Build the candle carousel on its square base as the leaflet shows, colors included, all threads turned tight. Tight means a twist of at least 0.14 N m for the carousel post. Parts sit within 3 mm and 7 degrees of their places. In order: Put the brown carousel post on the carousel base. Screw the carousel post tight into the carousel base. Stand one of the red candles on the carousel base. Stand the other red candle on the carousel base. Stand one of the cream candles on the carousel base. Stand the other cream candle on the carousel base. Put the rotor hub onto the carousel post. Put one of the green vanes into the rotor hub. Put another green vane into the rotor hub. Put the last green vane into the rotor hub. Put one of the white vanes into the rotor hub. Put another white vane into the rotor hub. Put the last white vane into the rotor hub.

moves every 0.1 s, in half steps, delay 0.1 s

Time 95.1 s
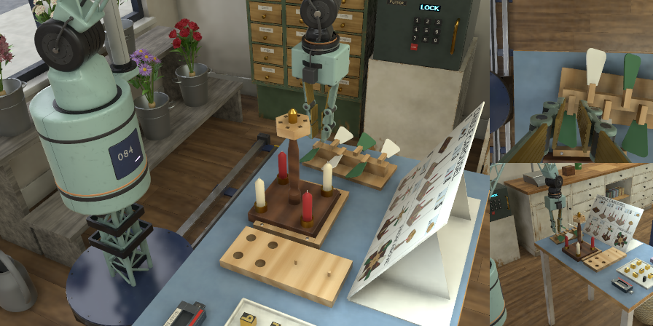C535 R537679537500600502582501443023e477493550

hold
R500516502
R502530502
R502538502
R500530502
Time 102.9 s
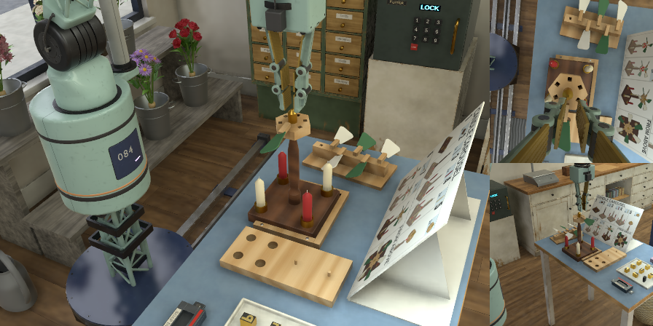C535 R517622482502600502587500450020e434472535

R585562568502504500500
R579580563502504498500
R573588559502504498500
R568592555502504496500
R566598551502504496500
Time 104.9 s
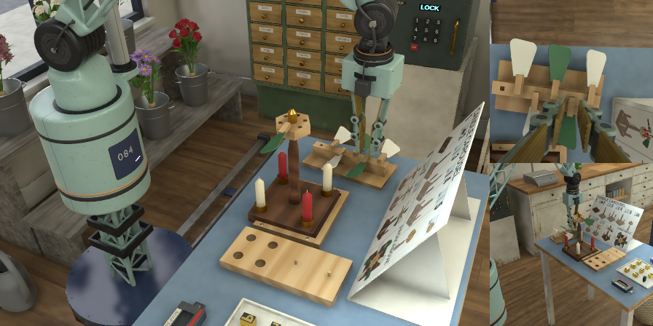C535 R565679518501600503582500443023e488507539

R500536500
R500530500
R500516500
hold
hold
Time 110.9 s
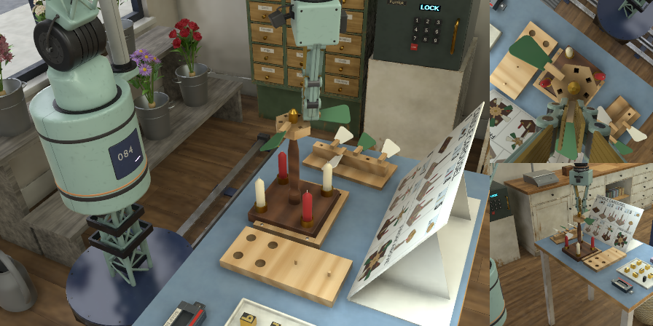C535 R526632487497600500499500600011e446477534

R500506500
hold
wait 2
R500500500500500500510
R500500500500500500508
hold
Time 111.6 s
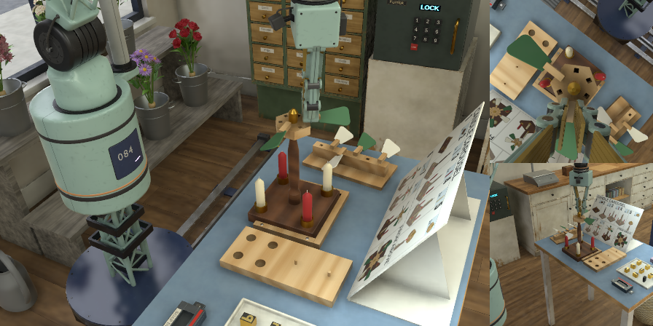C535 R525633487497600500499500600011e447478533

hold
hold
hold
R500492500
R500476500
R506460508
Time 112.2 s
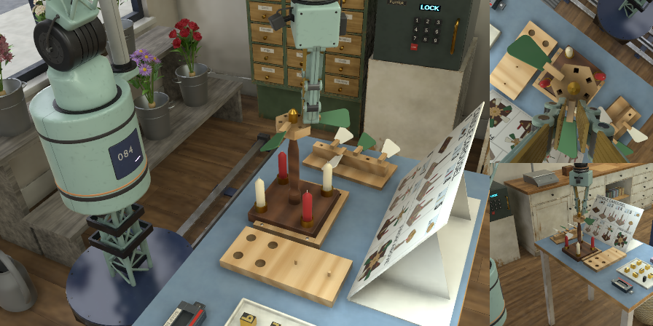C535 R526633487497600500499500600019e446478533

R517454521500496500500
R538468544500486500500
R561488567500472500500
R576518583500460500504
R576552583502454500500
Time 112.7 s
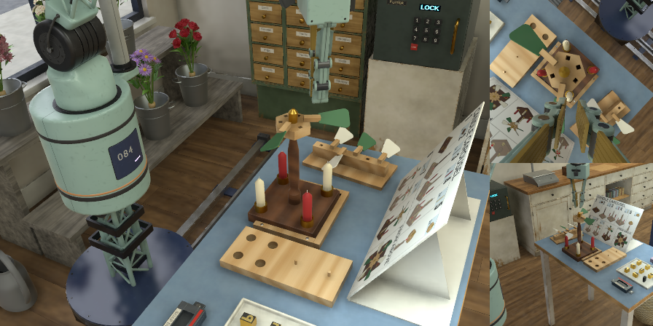C535 R533624495497600499489500599019e446476539

R567580573502452500500
R559600562502452498500
R552608556502452498500
R546614548502452496500
R544614548502452496500
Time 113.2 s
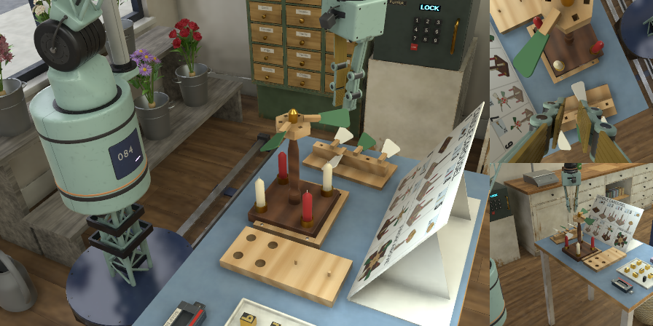C535 R550644513496600498449500586023e466486544

R542612552502452496500
R540602552502458496500
R532590543502468496500
R521572529502480496500
R511552514502490496500
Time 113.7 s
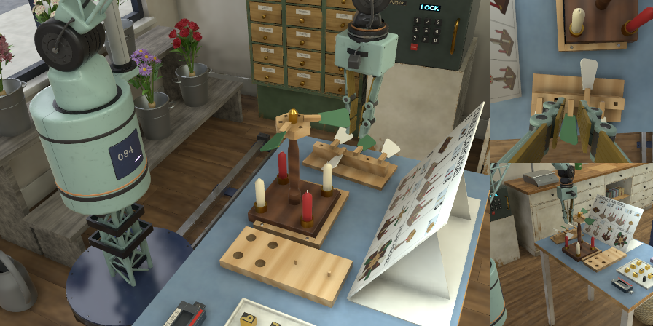C535 R560671525496600497421498561023e484501547

R502532506
R500514500
hold
R500500498500500498500
hold
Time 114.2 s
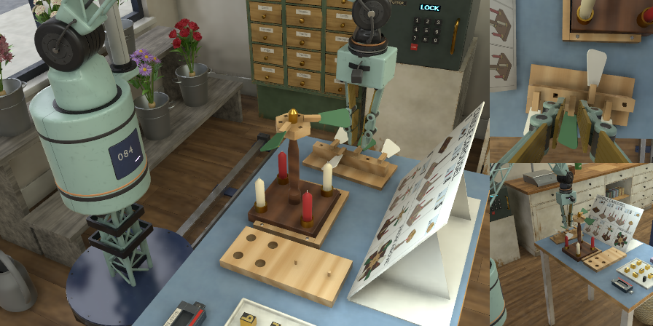C535 R562679527498600498418499557023e489505547

hold
R498516500
R496532502
R496538502
R498528500
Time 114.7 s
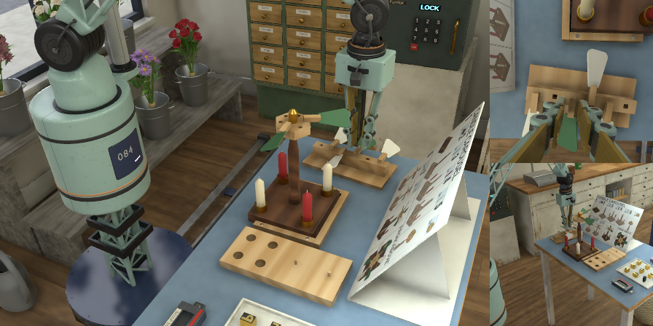C535 R561682527498600498418500557023e490506547

R500514500
hold
hold
R500500500500500500477
hold
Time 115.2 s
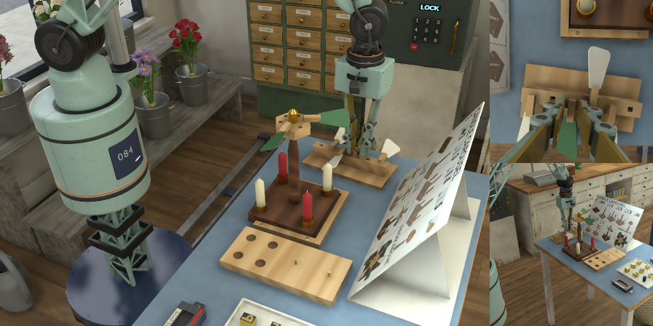C535 R561686527498600498418500557023e492508546

hold
hold
hold
hold
R500500500500500498500
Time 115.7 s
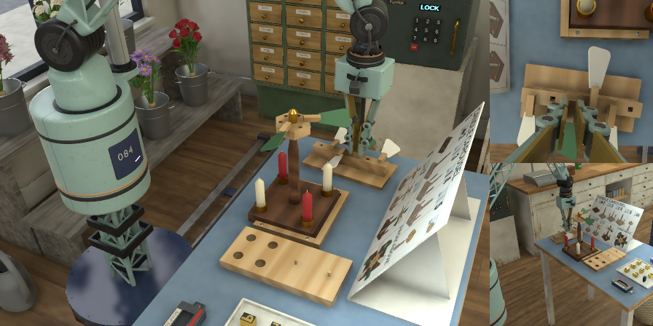C535 R561686527498600498418500557011e492509546

R498498500500500496500
R498494498502500494500
R498486498
R500478500
R500472502500500500500
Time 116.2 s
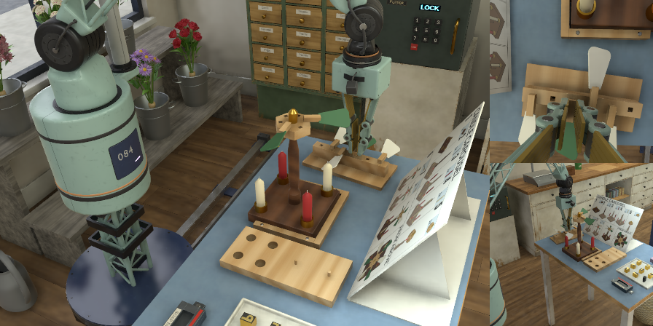C535 R561685527501600499418502557011e490507546

R500474500
R500484500
R500494500
hold
hold
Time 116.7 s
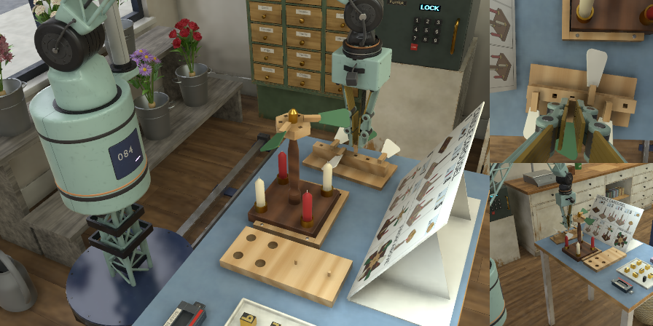C535 R561680527501600499418502557011e487504546

R498484498500498500500
R492466494500494500500
R475442485500482500500
R457430476500470500500
R441418467500458502500
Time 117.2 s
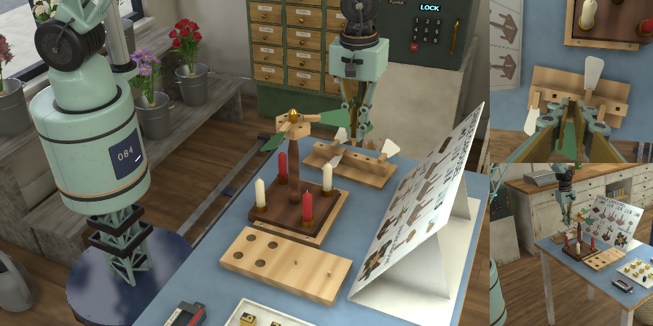C535 R558672525502600498413503550011e483499547

R432410461498452504500
R432410459498450504500
R434408459498450506500
R436406459498448506500
R436406457498448506500
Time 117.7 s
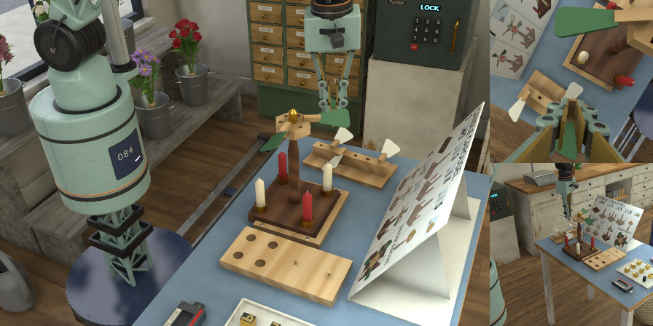C535 R541649515504600498400504509011e461483545

R436406455498448506500
R434412453498450506500
R430426449498450506500
R424442445498454504500
R428472447498464504500
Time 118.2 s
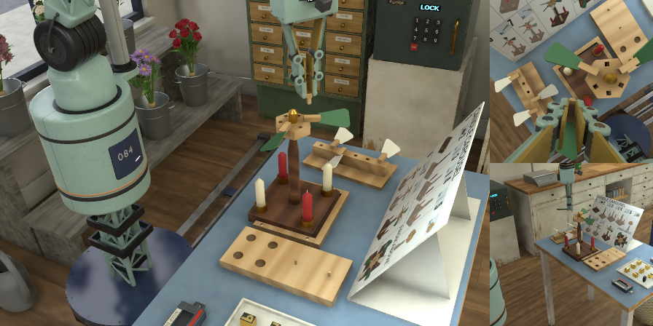C535 R523627503503600498407502463011e438471545

R438500455498476504500
R459518470496488506500
R475520483
R492512492
R498506496498500502500
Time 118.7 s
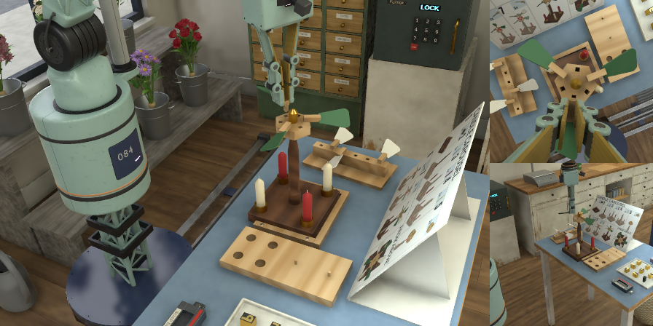C535 R511627495502600498414500450011e430468543

R500500500500498500500
hold
hold
hold
R498504498
R498508498
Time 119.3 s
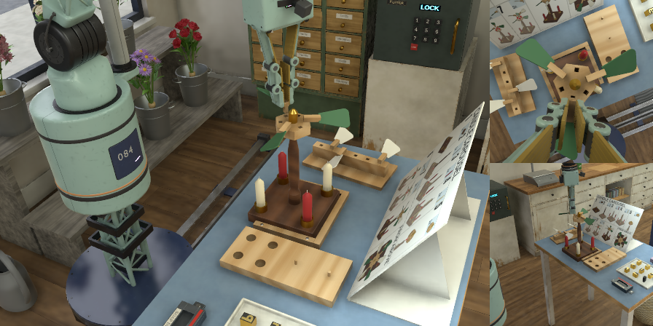C535 R511627495502600497414500449011e430468543

R500512498
R500510500
R500510500
R500510500
R500510500
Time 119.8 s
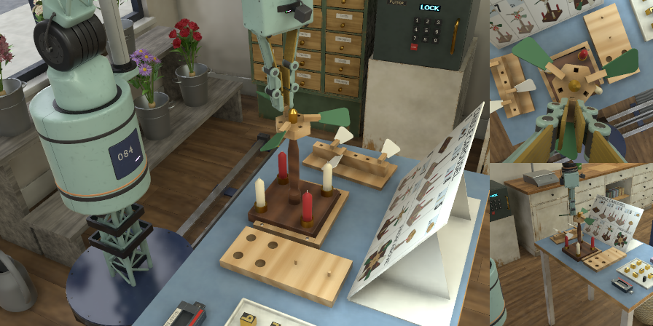C535 R511630495502600497414500449011e432469542

R500510500
R500508500
R500510500
R500510500
R502510500
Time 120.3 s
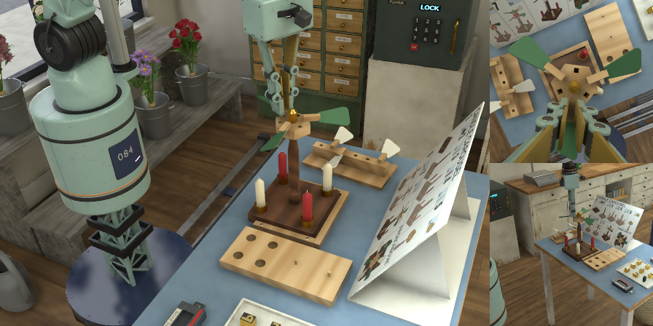C535 R511632495502600497414500449011e433470541

hold
hold
hold
hold
R500500498500500500510
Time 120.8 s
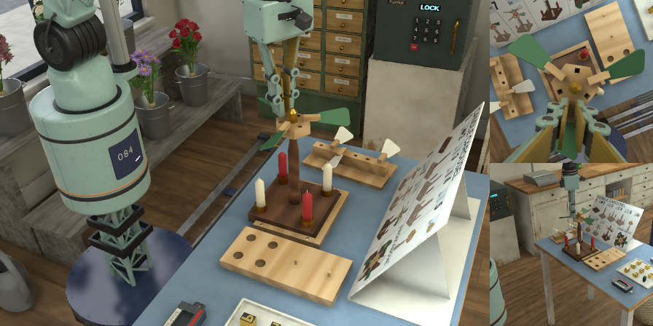C535 R511633495502600497414500449011e434470541

R500500498500500500508
hold
hold
R500496502
R500482502
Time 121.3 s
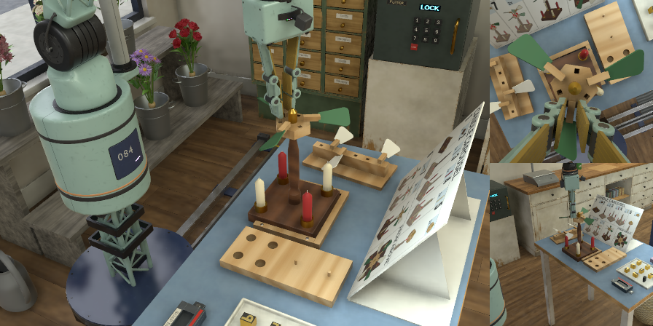C535 R511633494502600497414500449019e434470540

R502466502
R513462513500504500500
R529474529500510500500
R554492554500524500500
R575510571502540500504
